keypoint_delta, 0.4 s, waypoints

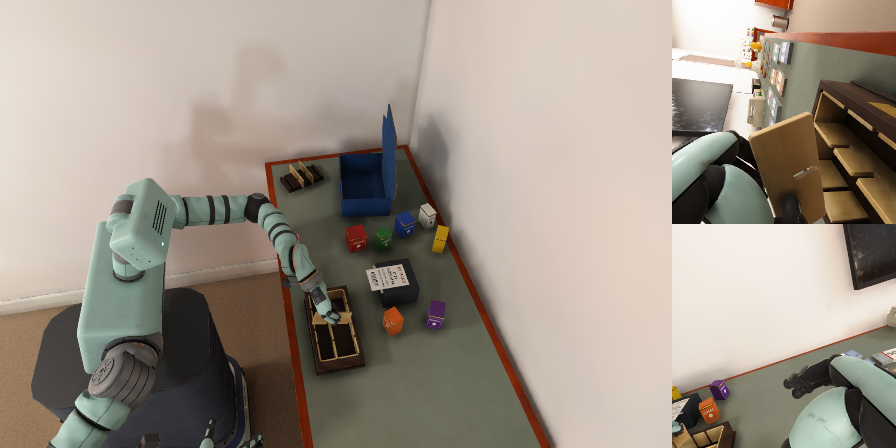R -198 916 272, 27 46 85, 95 0 -30, 81, tips 13 -10 103, 18 89 104, 3 90 105. L 4 1090 620, 59 81 1, -22 15 96, 0, tips 16 -31 90, 16 -45 92, 6 -38 53. Base. Camera 1956, 0 75 66, 100 0 0

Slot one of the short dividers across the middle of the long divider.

R500500500500500500500500500 L491513494521482512519484512t501484490i504516488m500500500 B500500499
